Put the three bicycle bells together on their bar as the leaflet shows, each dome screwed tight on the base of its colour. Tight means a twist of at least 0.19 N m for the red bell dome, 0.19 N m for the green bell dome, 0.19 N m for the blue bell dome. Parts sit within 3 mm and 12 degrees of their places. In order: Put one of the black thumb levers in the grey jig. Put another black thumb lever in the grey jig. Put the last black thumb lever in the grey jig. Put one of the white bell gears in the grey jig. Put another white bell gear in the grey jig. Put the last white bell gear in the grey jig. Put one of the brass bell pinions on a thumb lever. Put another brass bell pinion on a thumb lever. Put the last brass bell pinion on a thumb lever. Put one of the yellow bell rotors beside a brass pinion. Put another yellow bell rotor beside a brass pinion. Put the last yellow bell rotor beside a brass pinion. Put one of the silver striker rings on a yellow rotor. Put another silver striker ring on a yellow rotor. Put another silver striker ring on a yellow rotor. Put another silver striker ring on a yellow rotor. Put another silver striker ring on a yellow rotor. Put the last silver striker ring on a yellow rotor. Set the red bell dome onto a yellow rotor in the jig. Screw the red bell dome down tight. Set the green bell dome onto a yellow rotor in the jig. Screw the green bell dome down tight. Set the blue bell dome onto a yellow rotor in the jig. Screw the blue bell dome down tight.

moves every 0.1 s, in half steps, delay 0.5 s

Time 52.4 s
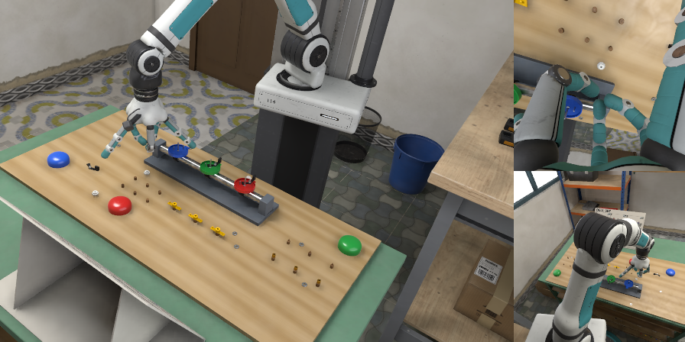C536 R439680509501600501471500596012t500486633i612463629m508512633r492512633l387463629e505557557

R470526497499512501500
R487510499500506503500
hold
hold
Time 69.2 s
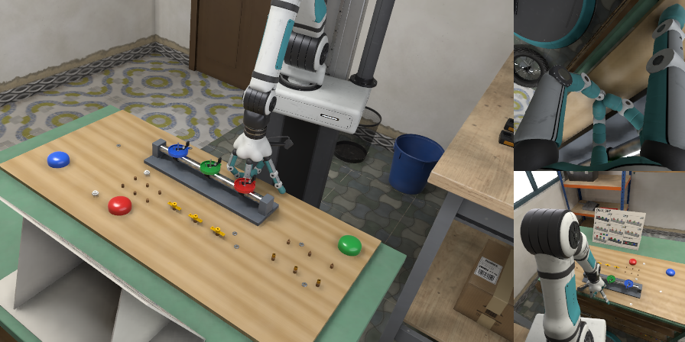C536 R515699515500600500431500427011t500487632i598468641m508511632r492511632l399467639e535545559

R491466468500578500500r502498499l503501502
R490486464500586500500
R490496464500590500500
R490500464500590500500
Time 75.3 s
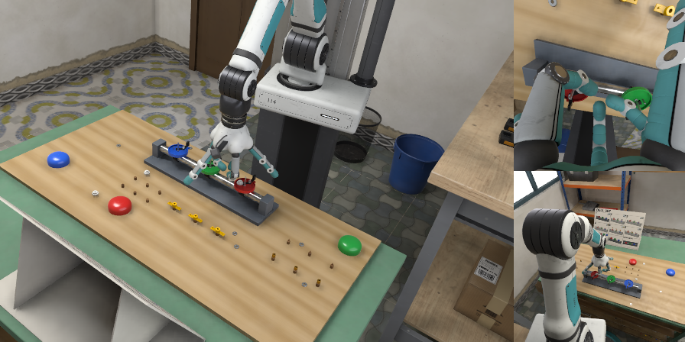C536 R495679489500600500471500596018t500483633i609465632m510513632r490514633l387463629e530548555

R364500489i503499497
R364506489i501500499
R366518489
R381534488
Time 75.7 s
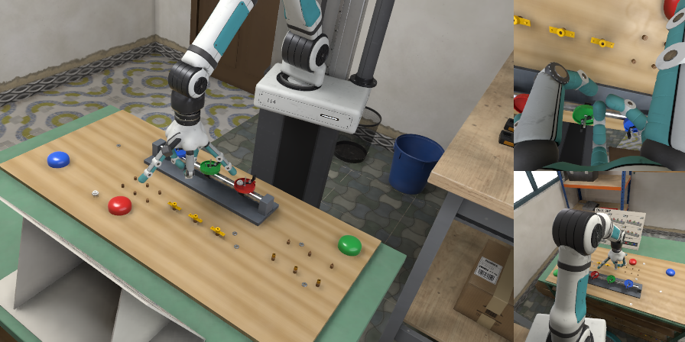C536 R467679486501600500471500596018t500483633i611464631m510513632r490514633l387463629e517555549

R400548490
R427548493
R455534496
R477518498
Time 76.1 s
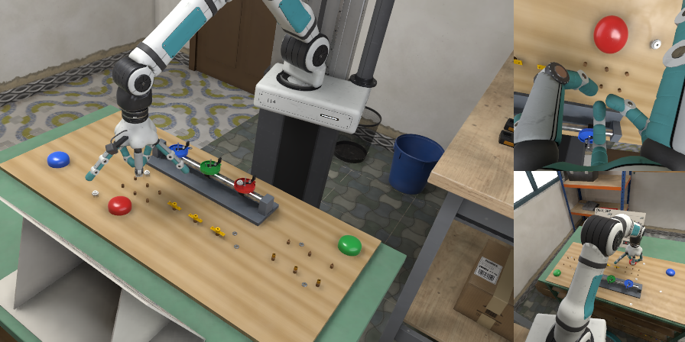C536 R437681484501600500471500596018t500483633i613464629m510513632r490514633l387463629e501567544

hold
hold
hold
hold
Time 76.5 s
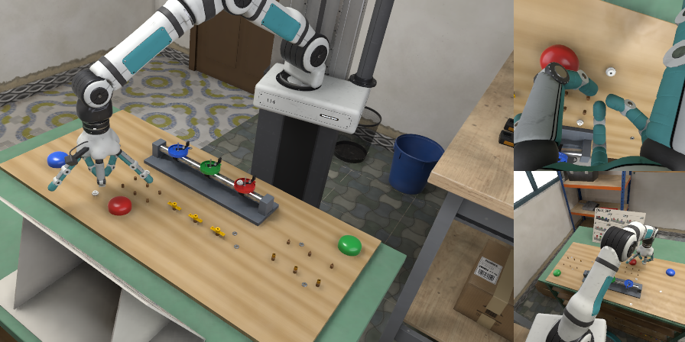C536 R420691482501600500471500596018t500483633i613464629m510513632r490514633l387463629e490581540

hold
R503496500
hold
hold
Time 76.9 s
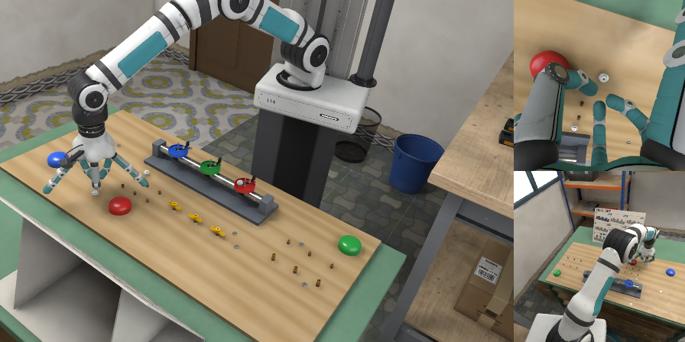C536 R419692482500600500471500596018t500483633i613464629m510513632r490514633l387463629e489582540

hold
R501502501t500497500m502503500r498503500
R499506501t500495500m503504500r497504500
R493512502t500496500
R490518502
R493524502
R496528502
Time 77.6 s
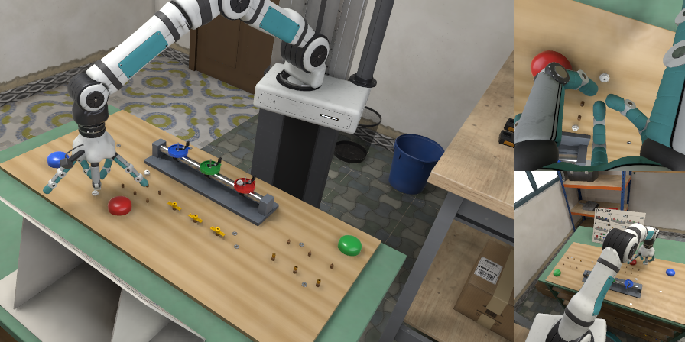C536 R419691482500600500471500596018t500483633i613464629m510513632r490514633l387463629e489582540

R499526501
R500520500
R500514500
R501510501
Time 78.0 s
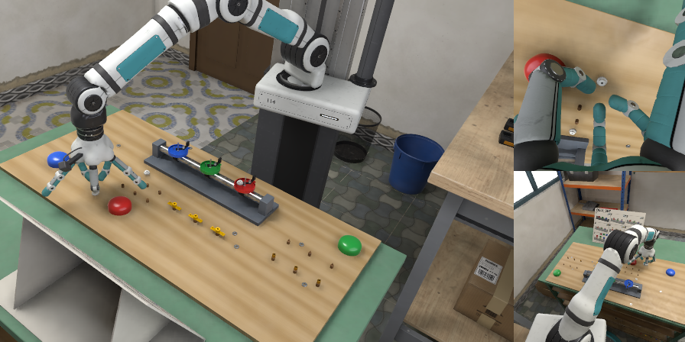C536 R418695482500600500471500596027t500479633i613464629m513517632r487517633l387463629e488586539

hold
hold
hold
Rt500504500m498497500r502497500
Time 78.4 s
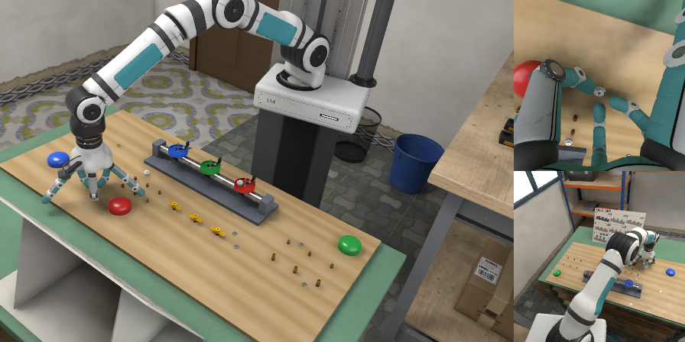C536 R417700482500600500471500596027t500479633i613464629m513517632r487518633l387463629e486589538

Rt500505500m497496500r503496500
Rt500505500r503496500
Rt500505500m497496500r503495500
Rt500505500m497496500r503495500
Rt500501500m499500500r501499499
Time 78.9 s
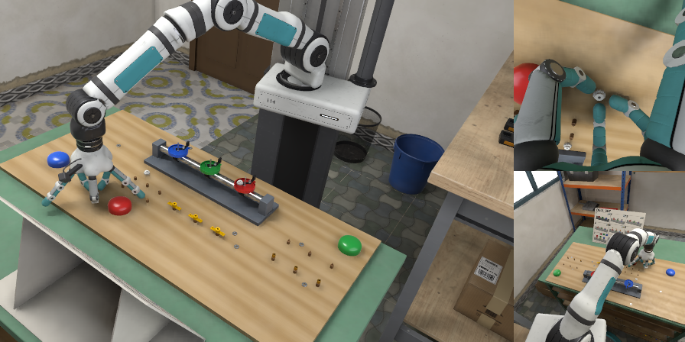C536 R417701482500600500471500596026t500479633i613464629m512517632r488517633l387463629e486589538

Rt500502499i498500502m498498499r502498498l502501502
Rt500503497i494502505m498497497r502497497l506502505
Rm498497498r502497498
Rt500503498i494502505l506502505
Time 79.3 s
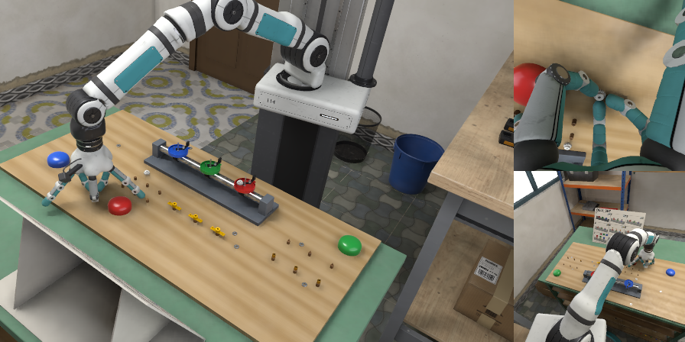C536 R417701482500600500471500596013t500486633i613464629m509512633r491512633l387463629e486589538

Ri494502505l506502505
Ri494502505l506502505
Ri494502504l506502504
R503492503i495501503l506502504
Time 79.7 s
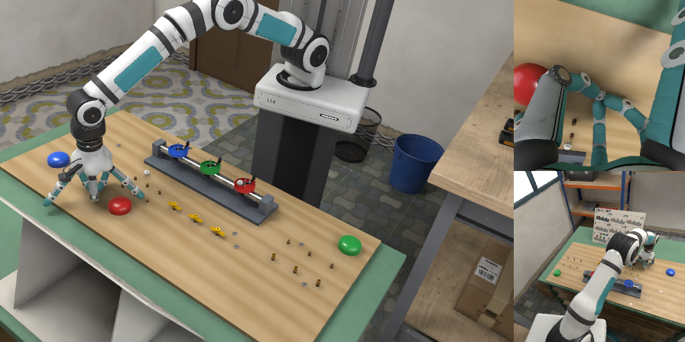C536 R417701482500600500471500596011t500487632i608465633m508512632r492511632l392465633e486589538

R504482504
R513462512i495501503l506502504
R527438524
R546420542
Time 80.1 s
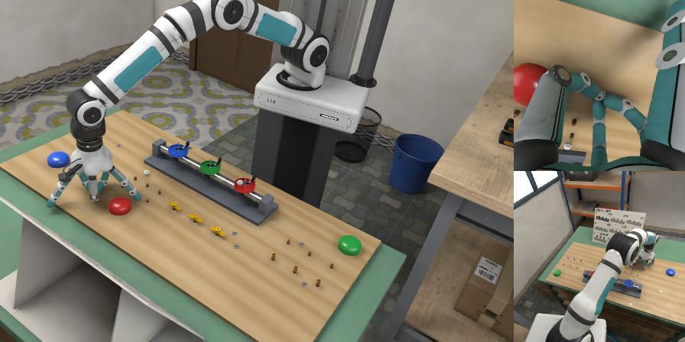C536 R417701482500600500471500596011t500487632i602467638m508512632r492511632l398467638e486589538

R566414561
R584424577
R596442588
R601466594
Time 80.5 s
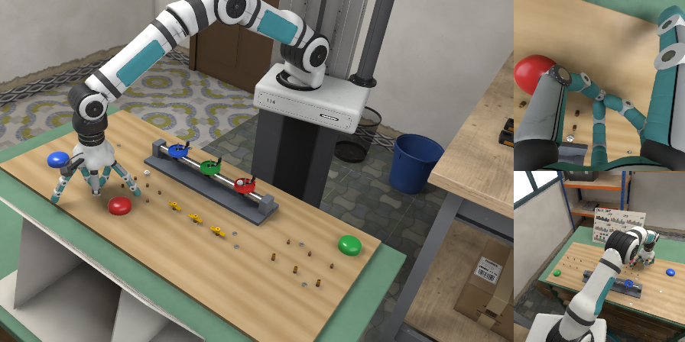C536 R420694484500600500471500596011t500487632i596468642m508512632r492511632l404469642e489581541

R601484594
R592496584
R577498570
R558500553
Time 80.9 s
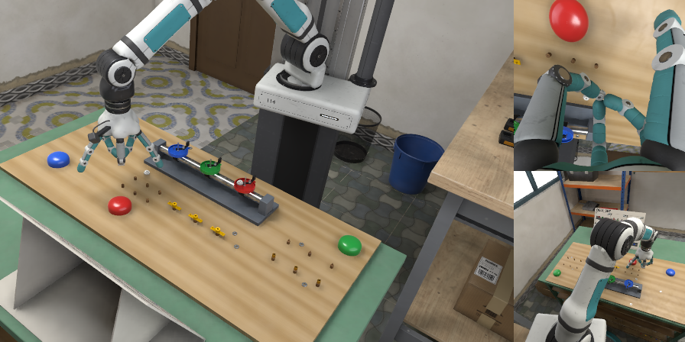C536 R436679499499600499471500596011t500487632i595469642m508512632r492511632l406469643e504560553

R537500534
R521500519
hold
hold
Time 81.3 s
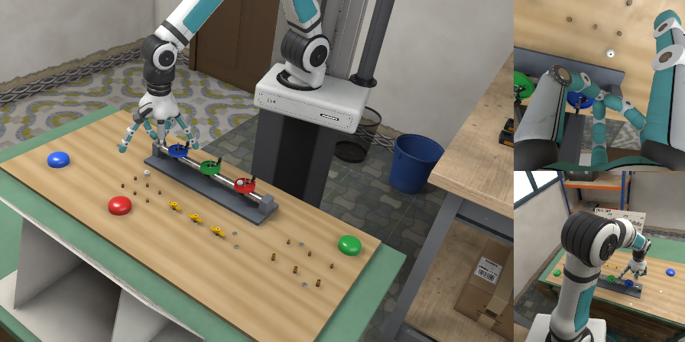C536 R456677517499600500471500596011t500487632i595469642m508512632r492511632l406469643e517548565

R499498501
hold
hold
hold
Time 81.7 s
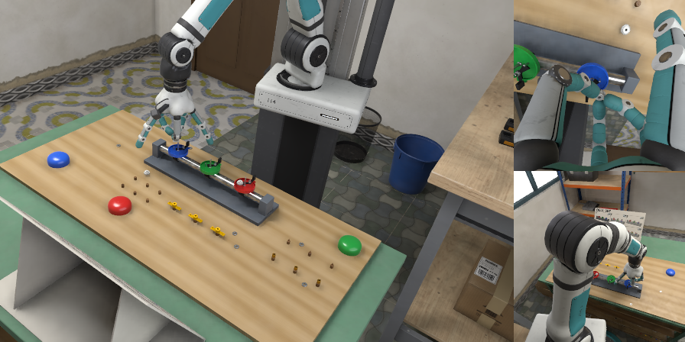C536 R461677522500600500471500596011t500487632i595469642m508512632r492511632l406469643e521546568

R499498501
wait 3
R500502503
R501508501
R501514501
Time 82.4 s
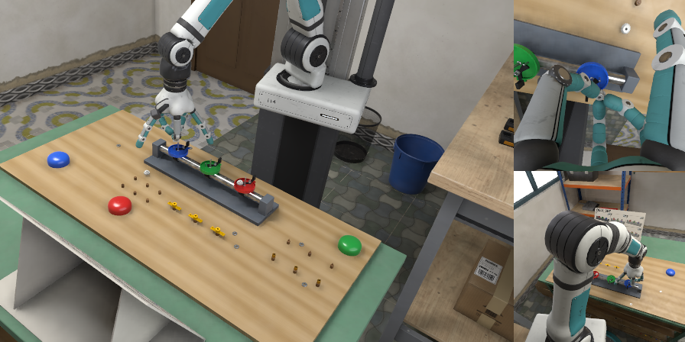C536 R461677521500600500471500596011t500487632i595469642m508512632r492511632l406469643e521546568

R501518501
R501520501
R501520501
R499516501
R499510501
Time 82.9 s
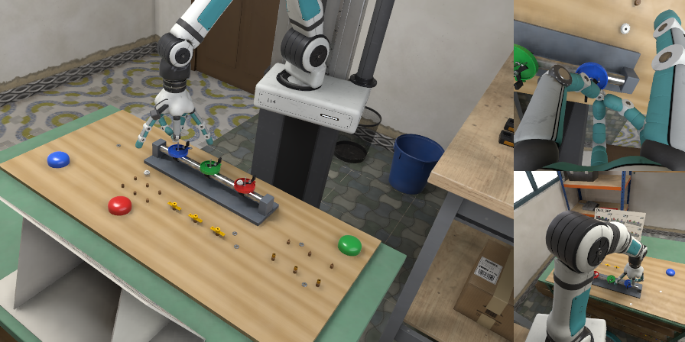C536 R461678522500600500471500596011t500487632i595469642m508512632r492511632l406469643e520547567

R501506501
R501504501
hold
R500502503
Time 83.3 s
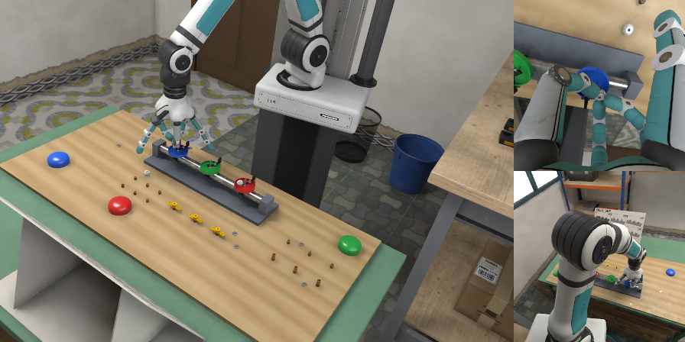C536 R461682522500600500471500596011t500487632i595469642m508512632r492511632l406469643e518548565

hold
hold
hold
R500502500
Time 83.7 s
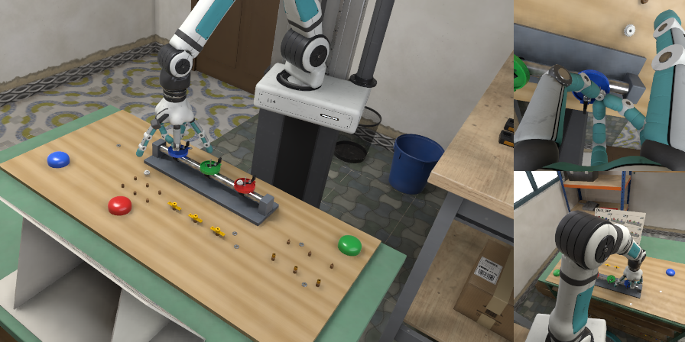C536 R461684522500600500471500596011t500487632i595469642m508512632r492511632l406469643e517548565

R500506500
R500508500
R501508501
hold
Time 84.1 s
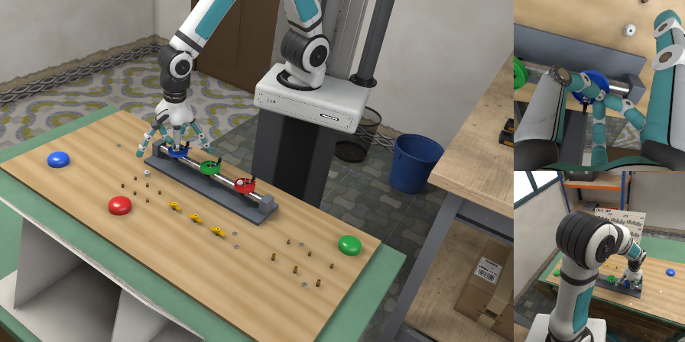C536 R461685522500600500471500596011t500487632i595469642m508511632r492511632l406469643e517548565

hold
Ri499501500m499498499r503497497
hold
Rt500502498m499499499r502498498
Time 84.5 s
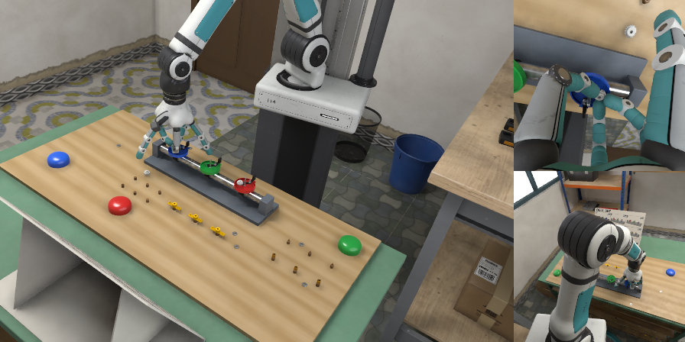C536 R461686521500600500471500596011t500487632i595469642m508512632r492511632l406469643e516549564

Rt500501500i501499500m499500500r501499500
Rt500499500m500501500r499500500
Rr499501500
Rt500498500m501501500
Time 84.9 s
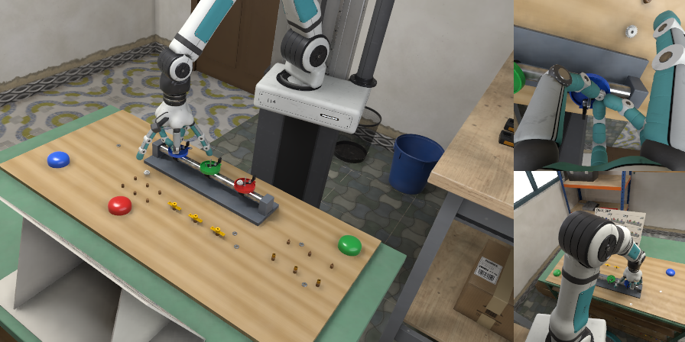C536 R461686521500600500471500596011t500487632i594470643m508511632r492511632l406469643e516549564

Rt500497500i507498495m502502500r498503500l492497495
Ri511497493l488496492
Ri512497492l488496492
R500498503i511497492l491497493
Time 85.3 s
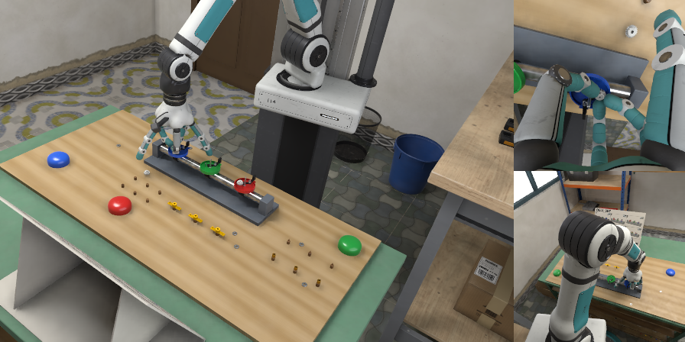C536 R461686521500600500471500596012t500486632i595469642m508512632r492511632l406469643e516549564

R500490503l493498494
R499478501
R499468499500502500500i504499496l496499496
R494464495500506500500l497499497
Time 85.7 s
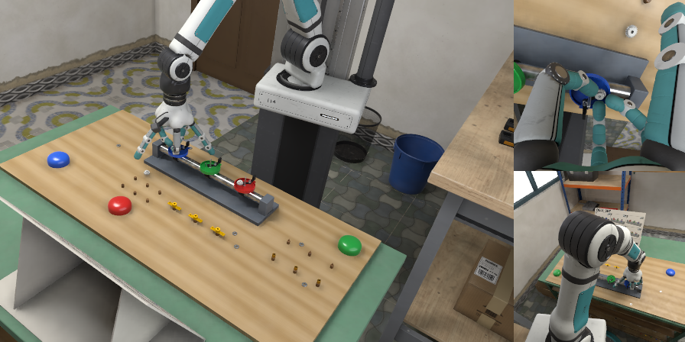C536 R461686521500600500471500596017t500483632i605466636m510514632r490513632l395466636e516549564

R481472482500516500500l497499497
R465488468500526500500i504498496
R453508457500534500500l496499496
R448526453500538500500l497499497
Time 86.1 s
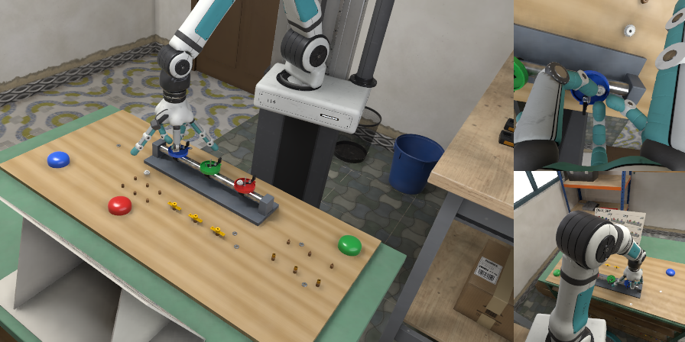C536 R460683521500600500472500596018t500483632i609465632m510514632r490514632l390464632e518548565

R460540461500532500500
R476548476499520501500
R490540491499508501500i501500499
R499526499
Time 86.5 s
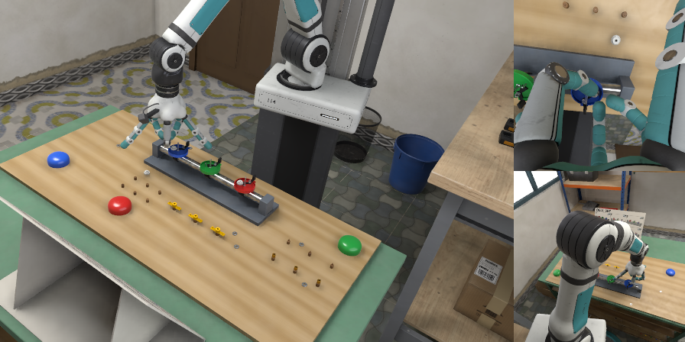C536 R454680515500600500489500599018t500483632i611464631m510514632r490514632l389464631e514550562

R501510501
R501502501
hold
hold
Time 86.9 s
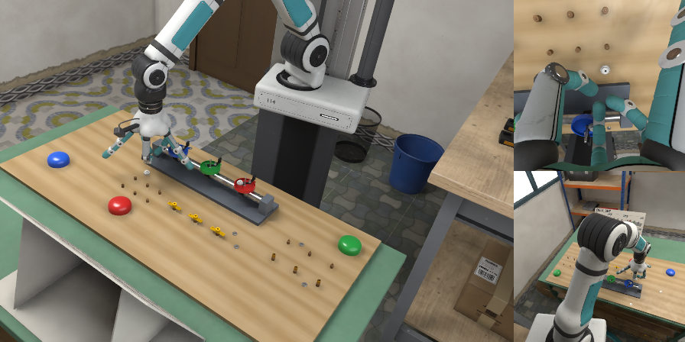C536 R447689509501600501506499600018t500483632i612463630m510514632r490514632l389464631e506557555

R499502501
R494506503
R490512502
R487518502
R487524502
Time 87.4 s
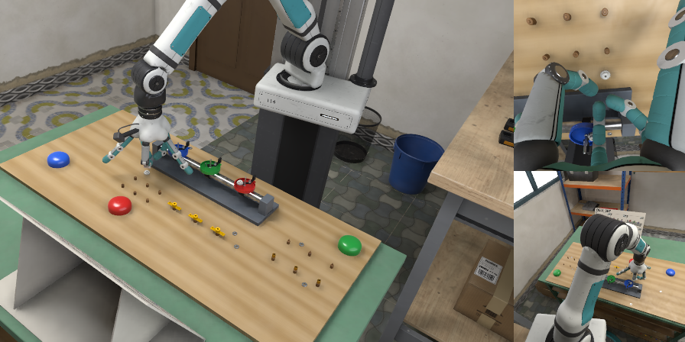C536 R447691509500600500505500600018t500483632i611464631m510514632r490514632l389464631e505558555

R493530502
R496526502
R500522503
R501514501
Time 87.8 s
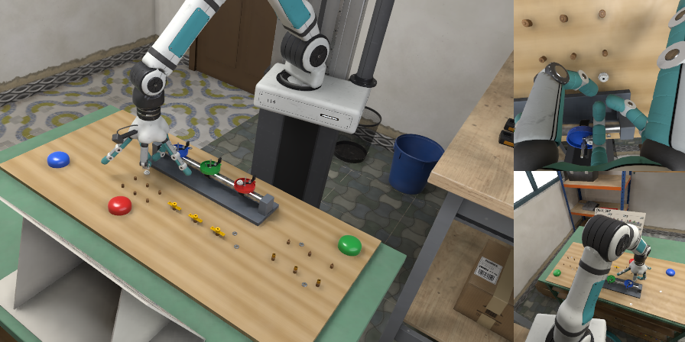C536 R446693509500600500505500600018t500483632i611464631m510514632r490514632l389464631e503560554

R501508501
hold
Rr500500501
hold
